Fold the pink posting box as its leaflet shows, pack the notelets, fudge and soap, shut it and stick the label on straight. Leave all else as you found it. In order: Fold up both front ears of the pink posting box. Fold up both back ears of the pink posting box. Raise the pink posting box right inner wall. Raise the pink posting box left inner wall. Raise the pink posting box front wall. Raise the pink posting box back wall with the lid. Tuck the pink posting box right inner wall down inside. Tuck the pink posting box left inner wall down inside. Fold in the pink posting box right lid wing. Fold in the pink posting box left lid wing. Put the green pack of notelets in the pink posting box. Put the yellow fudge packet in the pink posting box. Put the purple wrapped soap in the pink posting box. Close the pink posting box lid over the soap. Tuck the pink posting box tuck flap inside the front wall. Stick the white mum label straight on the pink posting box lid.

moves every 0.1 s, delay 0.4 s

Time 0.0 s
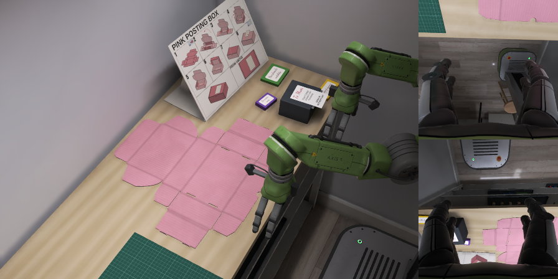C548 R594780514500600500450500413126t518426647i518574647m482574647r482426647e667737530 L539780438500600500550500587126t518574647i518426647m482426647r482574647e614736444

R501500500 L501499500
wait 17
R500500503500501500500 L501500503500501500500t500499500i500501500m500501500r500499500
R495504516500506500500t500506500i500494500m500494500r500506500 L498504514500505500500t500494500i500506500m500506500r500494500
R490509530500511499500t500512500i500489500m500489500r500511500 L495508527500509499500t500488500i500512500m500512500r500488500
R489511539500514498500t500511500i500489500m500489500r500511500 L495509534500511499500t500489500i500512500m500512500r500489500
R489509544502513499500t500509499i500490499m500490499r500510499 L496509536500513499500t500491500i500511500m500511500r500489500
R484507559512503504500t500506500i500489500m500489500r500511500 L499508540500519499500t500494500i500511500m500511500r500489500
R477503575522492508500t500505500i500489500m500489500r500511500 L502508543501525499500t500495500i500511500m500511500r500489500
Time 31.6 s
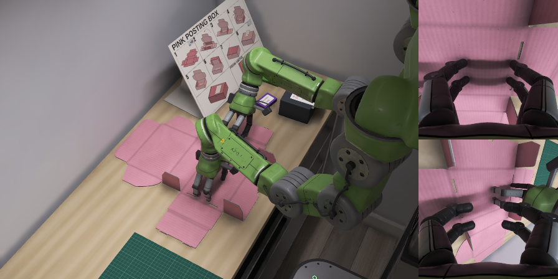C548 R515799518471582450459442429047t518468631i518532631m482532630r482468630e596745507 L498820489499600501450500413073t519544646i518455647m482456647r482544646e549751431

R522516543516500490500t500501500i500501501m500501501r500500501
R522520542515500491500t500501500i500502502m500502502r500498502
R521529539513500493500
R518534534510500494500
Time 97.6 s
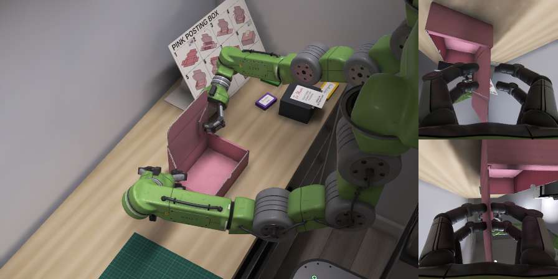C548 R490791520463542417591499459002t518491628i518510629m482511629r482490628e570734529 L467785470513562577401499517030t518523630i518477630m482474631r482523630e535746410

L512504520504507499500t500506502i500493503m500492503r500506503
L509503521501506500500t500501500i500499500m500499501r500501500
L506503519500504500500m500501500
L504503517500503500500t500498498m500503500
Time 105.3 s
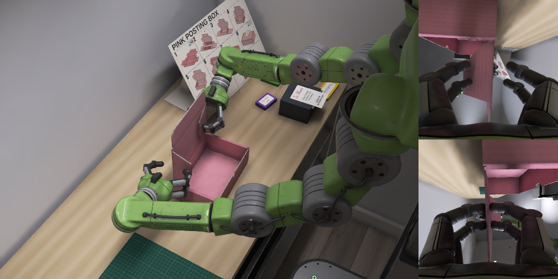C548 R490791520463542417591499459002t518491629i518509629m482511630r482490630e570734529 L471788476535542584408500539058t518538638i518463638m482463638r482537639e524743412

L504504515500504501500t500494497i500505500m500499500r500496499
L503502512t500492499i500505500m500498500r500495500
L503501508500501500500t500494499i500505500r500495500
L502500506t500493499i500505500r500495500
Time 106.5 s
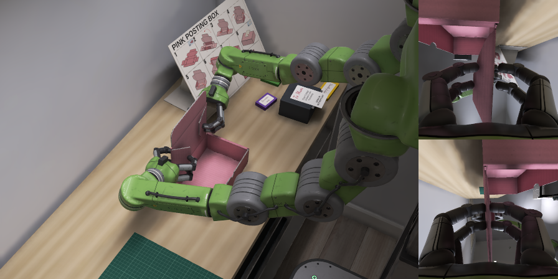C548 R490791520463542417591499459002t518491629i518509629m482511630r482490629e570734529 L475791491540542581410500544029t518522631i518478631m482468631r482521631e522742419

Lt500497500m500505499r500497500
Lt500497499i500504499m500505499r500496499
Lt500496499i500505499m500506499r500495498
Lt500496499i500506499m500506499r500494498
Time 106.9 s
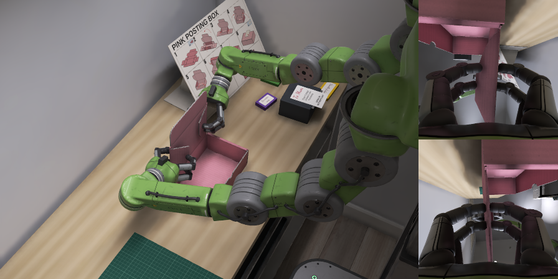C548 R490791520463542417591499459002t518491629i518509629m482511630r482490629e570734529 L475791491540542581410500544022t518522630i518483629m482473630r482516629e522742420

Lt500496499i500507498m500506498r500493497
Lt500496499i500508497m500506498r500492497
Lt500500502i500497502m500499502r500503502
Lt500500503m500501504
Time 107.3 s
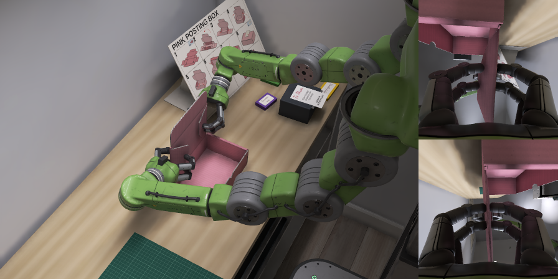C548 R490791520463542417591500459002t518491629i518509629m482511630r482490629e570734529 L475791491540542581410500544015t518518628i518486629m482478629r482514629e521742420

Lm500502503
L501500500t500499500i500502500m500502500r500497500
Lt500494496i500511495m500508495r500490495
Rt501513490i499478481m499476480r499522483 Lt500491494i500516491m500513492r500485491
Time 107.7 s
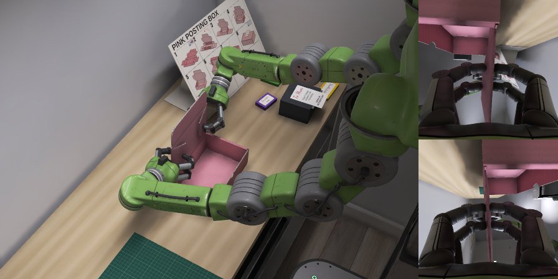C548 R490791520463542417591500460002t518491629i518509629m482511630r482490629e570734529 L475791491540542581410500544010t518515629i518488629m482482628r482512629e521742420

Lt500491495i500514492m500514492r500486492
Li500513492r500487493
Lt500492496i500515490m500512493r500485491
Lt500492495i500517489m500513492r500484490
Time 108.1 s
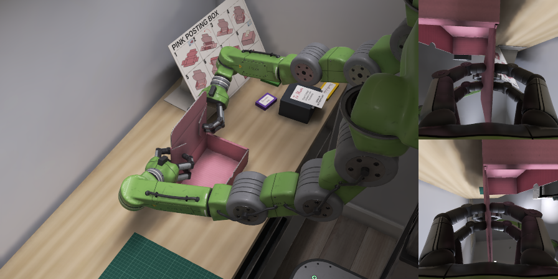C548 R490791520463542417591499459002t518491629i518509629m482511630r482490629e570734529 L475791491540542581410500544006t518512628i518490629m482486628r482510629e521742420

Lt500492495i500517488m500514491r500483489
L501499499i500518488m500515491
Lt500491494i500518487m500515490r500482488
Li500519486m500516489
hold
Lt500490494i500520485m500517488r500481487
Lt500489492i500522483m500519486r500479485
Lt500488492i500523482m500520485r500478484
hold
R503499500500501500500t500507495i500488491m499487491r499513492 L502499498t500492495i500518487m500516490r500482489
R504499500500502500500t499500500i500499500m500499500r500501500 L503499497500500500500t500494497i500515490m500512492r500486492
R505499500500503500500t500499500i500501500m500501500r500499500 L503499497500501500500t500497498i500508495m500506496r500492496
R505498500501504500500t500498500i500502500m500502500r500498500 L503499496t500500499i500501500m500501500r500499500
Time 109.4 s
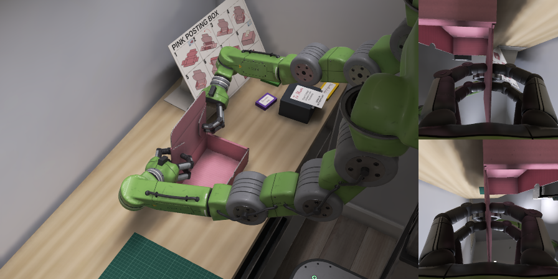C548 R490791520463542417591500459002t519491629i518509629m482510630r482490629e570734529 L475791491540542581410500545003t518510628i518491629m482488627r482509628e521742420

R505498500500504500500t500500499i500501500m500500499r500500499 L503499495t500501500i500499500m500499500r500501500
R506499500t500500499i500501500m500500499r500499500 L503499494t500502500i500498500m500498500
R506499501t500495500i500506500m500504499r500495500 L502498493t500500499i500500499m500499500
R506499502t500490500i500509501m500508499r500491500 L501499492t500501499i500500499m500500499r500500499
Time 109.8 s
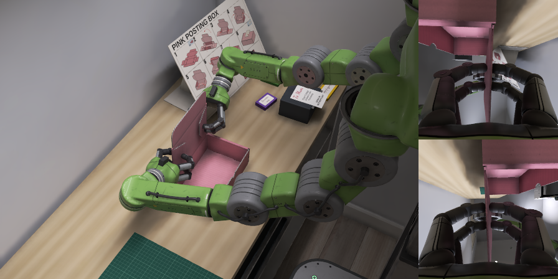C548 R491791520462542418590499457003t518489630i518509629m482511630r482489630e572736528 L476792491541542581411500545003t518510628i518491629m482488628r482510629e522742419

R507499502t500494500i500506501m500505499r500494500 L501499492t500505500i500495499m500496499r500505499
R508499503t500492500i500508501m500509499r500492500 L501499492t500512502i500487501m500488501r500512500
R508499504t500498501i500505501m500505500r500497501 L501499491t500506501i500492501m500492501r500508500
R509499505t500494501i500508500m500509500r500493500 L501499490t500508501i500491501m500487502r500510501
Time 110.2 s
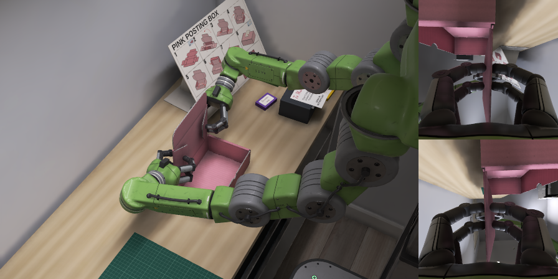C548 R492791520459542419589499454008t518487630i518511629m482514631r482487630e576738526 L477791489541542581411500545007t518512628i518489629m482486628r482512630e523743418

R510499508t500498500i500504500m500502501r500497500 L499499488t500503501i500497501m500492502r500503501
R512499513t500494500i500507500m500504501r500493500 L497499483t500508502i500492501m500487502r500507501
R513497518503501499500t500497500i500504500m500501501r500497500 L493498479497499501500t500503501i500496501m500494501r500503501
R515495522507503496500t500495500i500506500m500504500r500495500 L490495475492497503500t500506500i500493500m500496502r500506500
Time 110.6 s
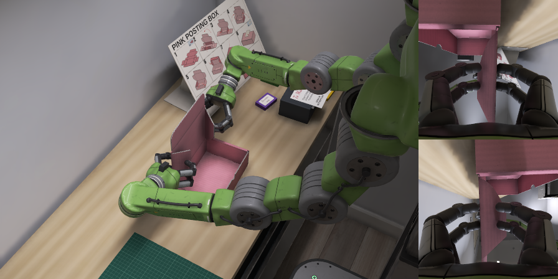C548 R495791522459542419589499454027t518477630i518520630m482524630r482478630e578739526 L476791485541542581411499545025t518521629i518480630m482477629r482521629e523743417

R516492525511505493500m500503500 L488492473488495505500t500503500i500496500m500501502
R516491526514506492500t500497500i500504500m500503500r500497500 L488491473486494507500t500504500i500495500r500504500
R514490526515506491500t500498501i500503501m500503501r500497501 L488490474485494507500t500503501i500496501m500500502r500503501
R513491525515506491500t500498502i500502502 L488490474484494507500m500501500
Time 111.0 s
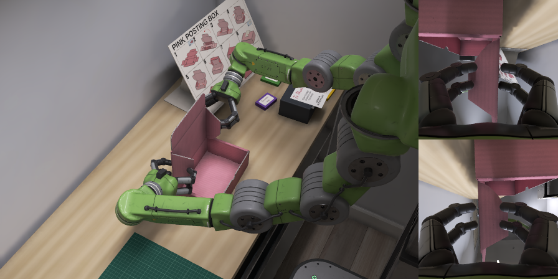C548 R499791527458543420589500454039t518472631i518527630m482528631r482472631e580739528 L474791479540543581411500545038t518527631i518474631m482465631r482527631e523743414

R510493520511505493500m500502501 L490493480487495505500m500501499r500502501
R506496510 L495497490
R502498502502501499500
L500499500
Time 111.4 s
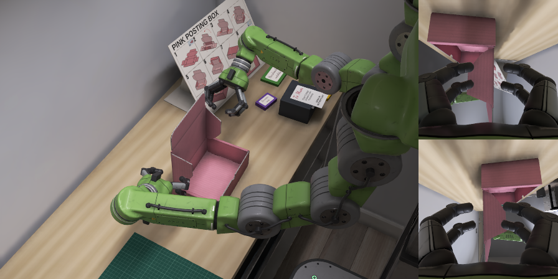C548 R505788539458562433584499446047t518468631i518532631m482531631r482468631e586739526 L469789467529561573407500537047t518532631i518468631m482466633r482531631e527743411

hold
R501500499
hold
hold
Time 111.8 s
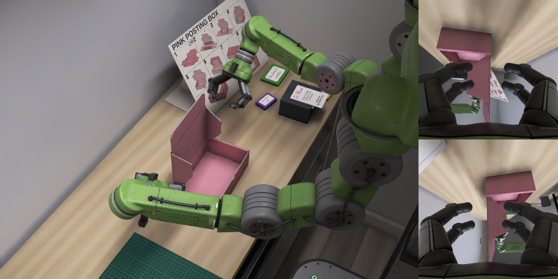C548 R508787544459571442581500442050t518467632i518533632m482533632r482467632e588739525 L466787462523571567406500533050t518533632i518467632m482467632r482533632e528742410

hold
hold
R502499500
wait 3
L490499482
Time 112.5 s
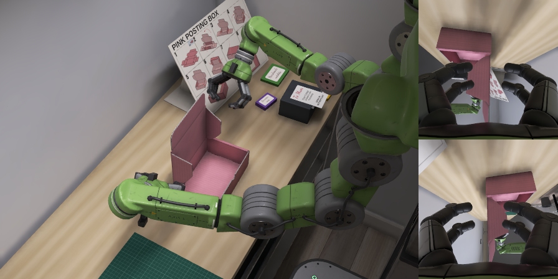C548 R508787544459571443581500442050t518467632i518533632m482533632r482467632e588739525 L465787462523570567406500533050t518533632i518467632m482467632r482533632e528742410

L479499465
R501499499 L473499457
L475500460
L485499474
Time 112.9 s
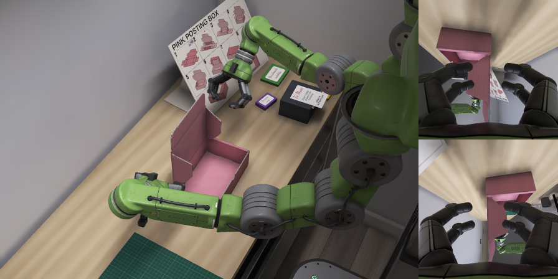C548 R508787544459571443581500442050t518467632i518533632m482533632r482467632e588739525 L465787462523570567406500533050t518533632i518467632m482467632r482533632e528742410

L496499490
hold
hold
hold
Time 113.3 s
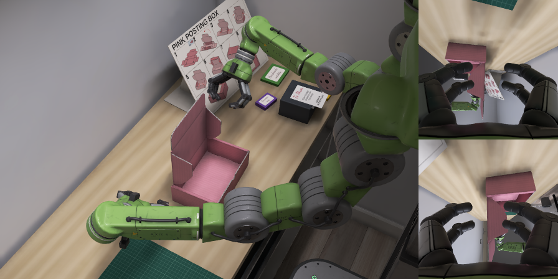C548 R508787544459571443581500442050t518467632i518533632m482533632r482467632e588739525 L454787445524570568406500533050t518533632i518467632m482467632r482533632e518737405

hold
B500496499
B500485498
B501472497
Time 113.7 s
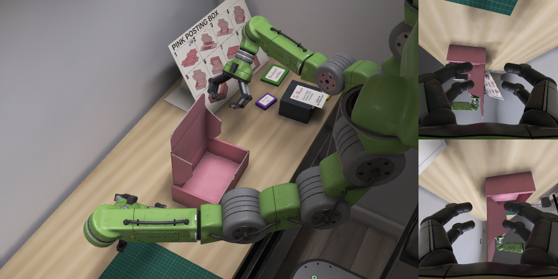C548 R508787544459571443581500442050t518467632i518533632m482533632r482467632e588739525 L454787444523570567406500533050t518533632i518467632m482467632r482533632e517736404

B501466496
L505496506499500501500 B501471496
B500485498
hold
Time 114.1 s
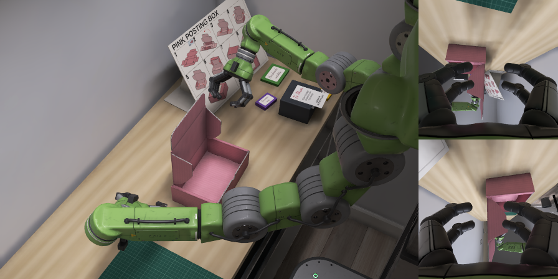C548 R509787546459571443581500442050t518467632i518533632m482533632r482467632e589739527 L455788447524570567406500533050t518533632i518467632m482467632r482533632e518736406

hold
hold
hold
hold
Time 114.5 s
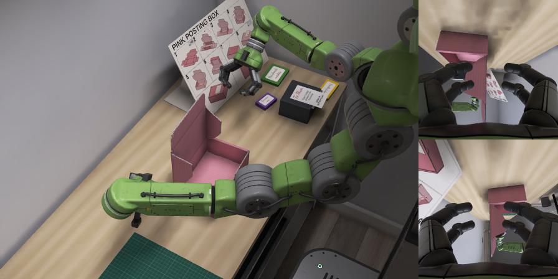C548 R517787560458570442581500441050t518467632i518533632m482533632r482467632e595739537 L462786461523572566406499534050t518533632i518467632m482467632r482533632e523736417

hold
hold
hold
hold
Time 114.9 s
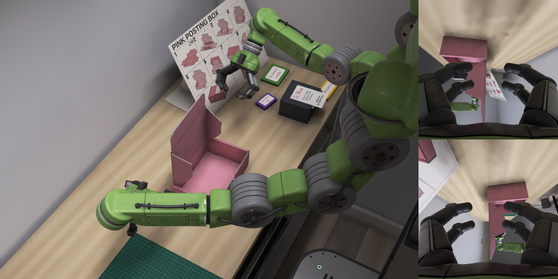C548 R514786555459571443581500441050t518467632i518533632m482533632r482467632e595739536 L460788456524570567406500534050t518533632i518467632m482467632r482533632e523736416

hold
R508501509501506496500t500497504i500503504m500503505r500497505
R516503521502513492500t500498503i500503503m500503504r500497504
R520503526502516491500t500495507i500506507m500505508r500495508
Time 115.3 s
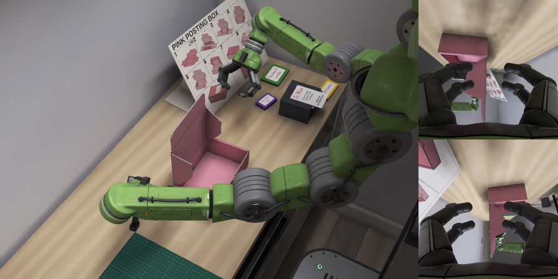C548 R516787558458571443581500441050t518467632i518533632m482533632r482467632e595739537 L461787458524571567406499534050t518533632i518467632m482467632r482533632e523736416

R519503526502516491500t500498503i500501502m500501502r500499502
R518503525502516491500t500495506i500506508m500505508r500494508
R518504524502516490500t500499502i500500501m500500501r500499501
R518503524502515490500t500495506i500505507m500506507r500494507
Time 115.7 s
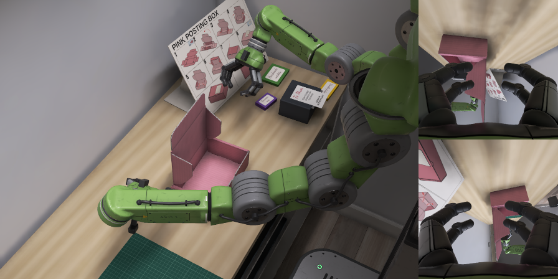C548 R519788562457575449573495432055t518465636i518536636m482536636r482464636e597739537 L460787457524570567406500534050t518533632i518467632m482467632r482533632e523736416

R518503525502515490500t500499501i500500501m500501501r500500501
R518503525502516491500t500494504i500506504m500506504r500494504
R518503525503516491500t500498501i500501501m500500501r500500501
R518503525503516490500t500493502i500506502m500506502r500494502
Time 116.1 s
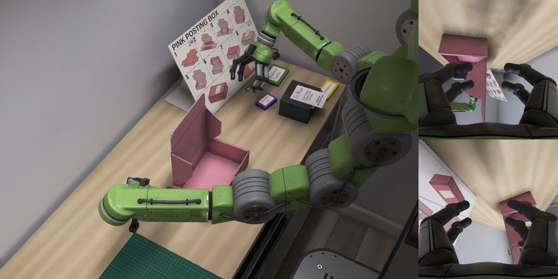C548 R527790573458582461554489417063t518461642i518540641m482540642r482460642e601740537 L461787457524571567406500534050t518533632i518467632m482467632r482533632e523736416

R518504525502516490500t500498501i500501501m500501501r500499501
R517504524502515490500t500494501i500506501m500506501r500494501
R517503524503515490500t500499500i500501500m500502500r500499500
R518503525503516490500t500494500i500506500m500506500r500494500
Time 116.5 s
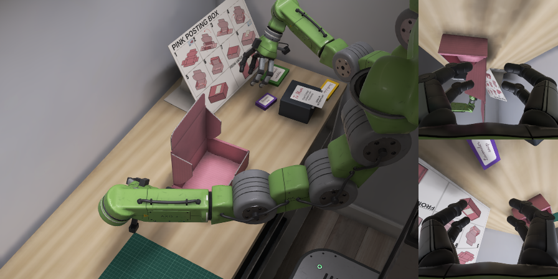C548 R534792585462588473532485406073t518456646i518545645m482545646r482455646e602739538 L461787457524571567406500534050t518533632i518467632m482467632r482533632e523736416

R518503525502516491500t500498500i500502500m500502500r500498500
R517503525502516491500t500493500i500507500m500507500r500493500
R517504524503516490500t500499500i500501500m500501500r500499500
R517504525503515490500t500495500i500506500m500506500r500494500
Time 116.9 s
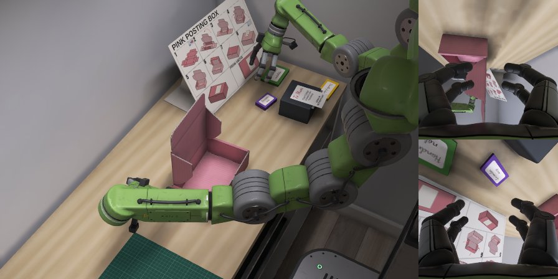C548 R541794595470594483508485401082t518451646i518549646m482549647r482451647e602737541 L461787457524571567406500534050t518533632i518467632m482467632r482533632e523736416

R518504525503515490500t500499500i500501500m500501500r500499500
R517503525503516490500t500494500i500507500m500506500r500494500
R517503524502516490500t500499500i500501500m500501500r500499500
R517503525502516491500t500494500i500506500m500506500r500494500
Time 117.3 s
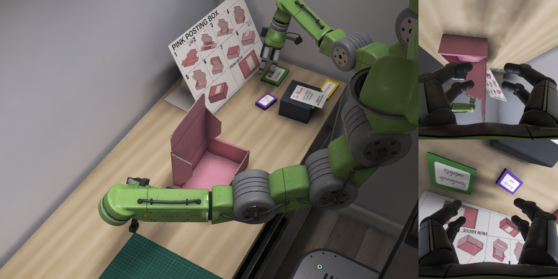C548 R548796606480598492483488402092t518446647i518554646m482554647r482446647e602735545 L461787457524571567406499534050t518533632i518467632m482467632r482533632e523736416

R516503523503514491500t500490500i500510500m500510500r500490500
R511502514502509494500t500489500i500512500m500512500r500488500
Rt500493500
hold
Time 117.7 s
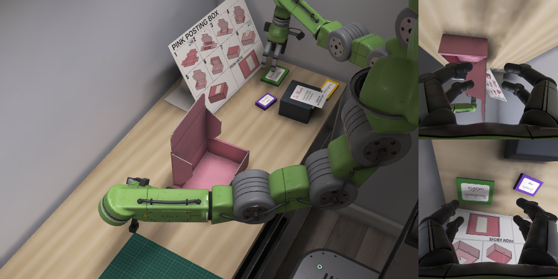C548 R556797617493600497460495408101t518442647i518558647m482558647r482442647e599731551 L461787457524571567406500534050t518533632i518467632m482467632r482533632e523736416

R501499499501500500500
hold
hold
R500515499
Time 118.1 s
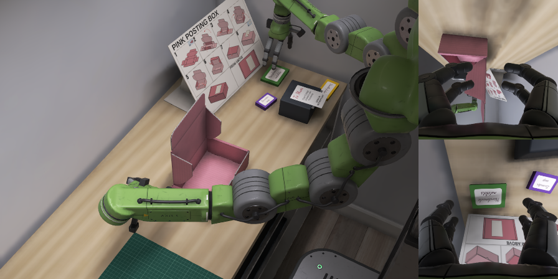C548 R559798623500600499450499413124t518430647i518570647m482570647r482430647e598728556 L461787458524571567406500534050t518533632i518467632m482467632r482533632e523736416

R499531500500499500500
R500537500
R500532500
R501526499
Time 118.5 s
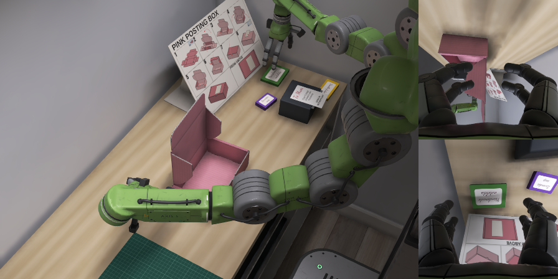C548 R559799623500600500450500413125t518430647i518571647m482571647r482429647e598728556 L461787457524571567406500534050t518533632i518467632m482467632r482533632e523736416

R501520499
R501516499
R501515498
R501509499
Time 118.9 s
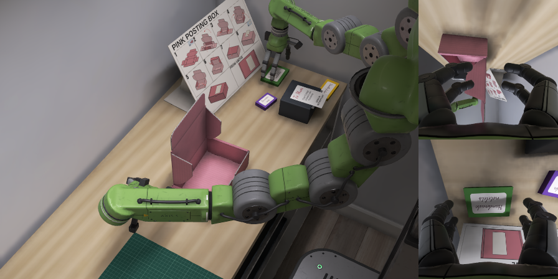C548 R559814623501600499451500413125t518430647i518571647m482571647r482429647e596730558 L461787458524571567406500534050t518533632i518467632m482467632r482533632e523736416

hold
hold
R501499499t500503500i500497500m500498500r500502500
Rt500509500i500491500m500492500r500508500
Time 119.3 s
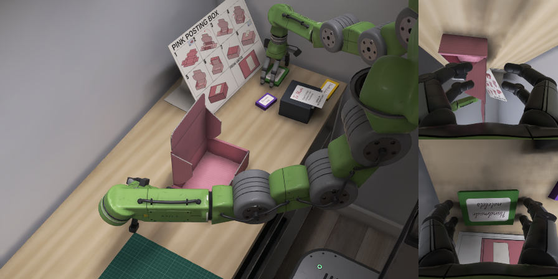C548 R559821623500600499451500413125t518430647i518571647m482571647r482429647e595730560 L461787457524571567406499534050t518533632i518467632m482467632r482533632e523736416

Rt500512500i500488500m500489500r500512500
Rt500510500i500489500m500490500r500511500
Rt500506500i500496500m500490500r500509500
Rt500496500i500499500m500501500r500499500
Rt500499501i500491501m500493501r500507501
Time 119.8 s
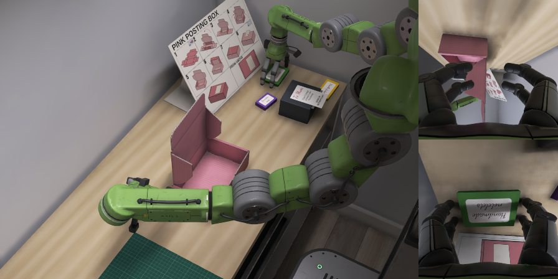C548 R559821623500600500451500413117t518434647i518567647m482567647r482433647e595730561 L461787457524571567406500534050t518533632i518467632m482467632r482533632e523736416

Rt500506502i500482502m500485502r500516502
Rt500512502i500476501m500477501r500524501
Rr500524501
Rm500480501r500524501
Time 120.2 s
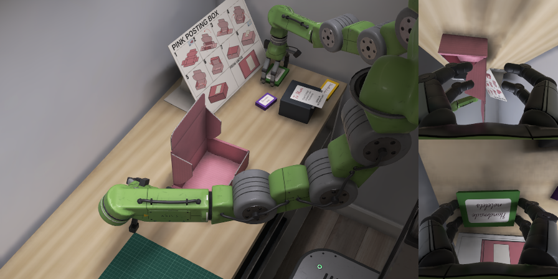C548 R559821623500600500451500413103t518441647i518560647m482559647r482441647e595730561 L461787458524571567406500534050t518533632i518467632m482467632r482533632e523736416

Ri500480501m500481501
hold
Ri500480500
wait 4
R502486499
R501472497
R497464488
R493466476500499500500
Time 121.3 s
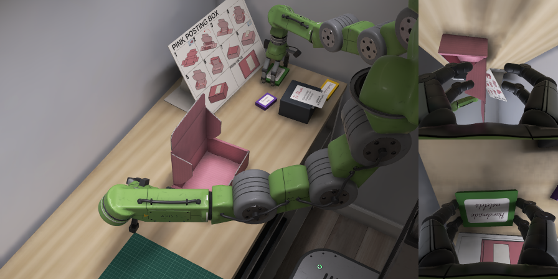C548 R559821623500600500451500413099t518441648i518555647m482556648r482441647e595730561 L461787457524571567406500534050t518533632i518467632m482467632r482533632e523736416

R487476463
R483488453
R481495448499499500500
R481496447
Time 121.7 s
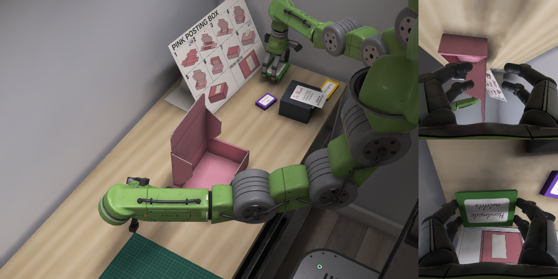C548 R558812622500600500450500413099t518440648i518555647m482556648r482441647e597732556 L461787458524571567406500534050t518533632i518467632m482467632r482533632e523736416

R481496447
R481496448e501508472
R481495447499499500500e501508474
R481495447
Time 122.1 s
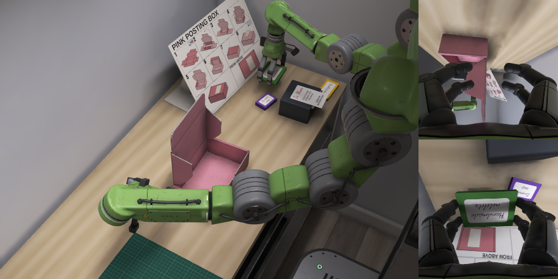C548 R552805604500600501452501413099t518440648i518555647m482556648r482441647e598737542 L461787457524571567406500534050t518533632i518467632m482467632r482533632e523736416

R481495447
R481496448
R481496448499499500500
R481496448
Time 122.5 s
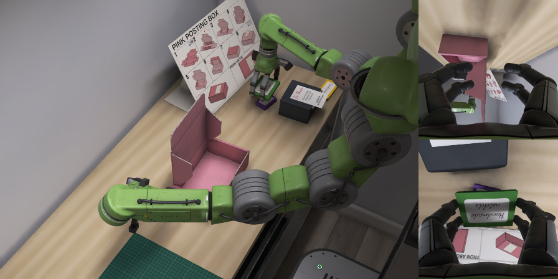C548 R544804582500600501452501412099t518440648i518555647m482556648r482441647e600740528 L461787457524571567406500534050t518533632i518467632m482467632r482533632e523736416

R481496448
R482495448
R482495447499499500500
R482495448
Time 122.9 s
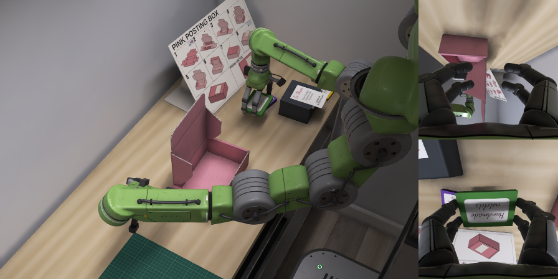C548 R536802561500600501453501412099t518440648i518555647m482556648r482441647e601741519 L461787457524571567406500534050t518533632i518467632m482467632r482533632e523736416

R481496448
R481496449
R481495449499499501500
R482495449
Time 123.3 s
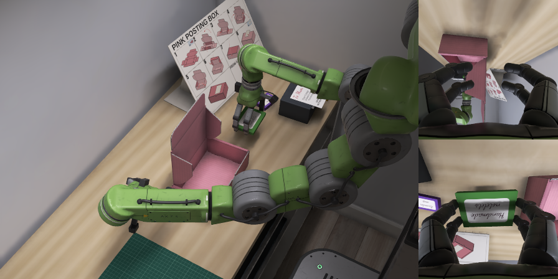C548 R528800539500600501453501412099t518440648i518555647m482556648r482441647e600740512 L461787457524571567406500534050t518533632i518467632m482467632r482533632e523736416

R481495449499499500500
R478495451
R470496457
R466498465499499501500
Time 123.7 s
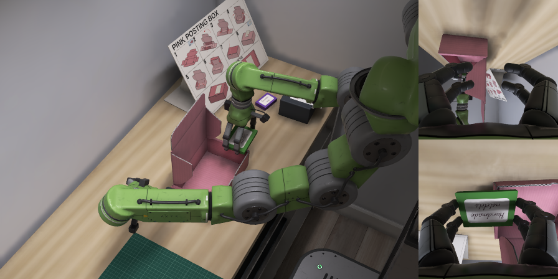C548 R519799517500600501454501411099t518440648i518555647m482556648r482441647e596738506 L460787457524571567406500534050t518533632i518467632m482467632r482533632e523736416

R477498479
hold
hold
hold
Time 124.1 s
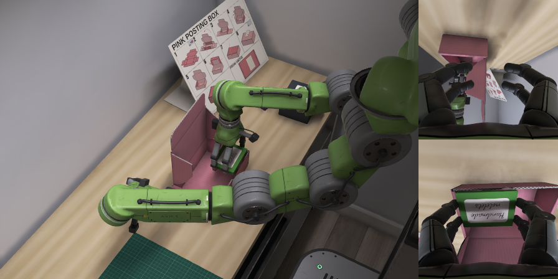C548 R509797497501600501455501411099t518440648i518555647m482556648r482441647e586734500 L461787457524571567406499534050t518533632i518467632m482467632r482533632e523736416

R502499501
R500502501
R494512503
R490524506
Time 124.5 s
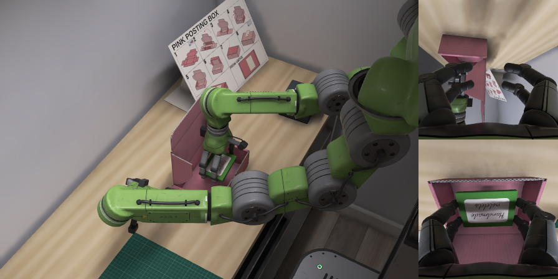C548 R503797491500600500455501410099t518440648i518555647m482556648r482441647e580731498 L460787457524571567406500534050t518533632i518467632m482467632r482533632e523736416

R492531505
R498534503
R502533501
R503529500
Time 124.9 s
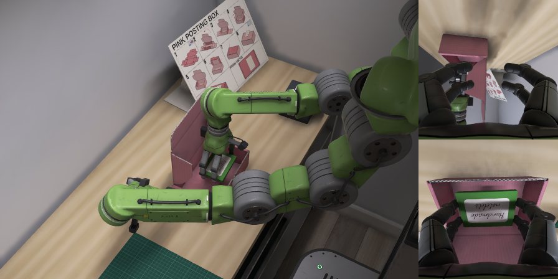C548 R502799492500600500456500410099t518440648i518555647m482556648r482441647e579732498 L461787457524571567406499534050t518533632i518467632m482467632r482533632e523736416

R502521500
R501514500t500508501i500486501m500486501r500519501
R501506500t500503501i500495501m500495501r500506501
Rt500499500i500501500m500501500r500499500
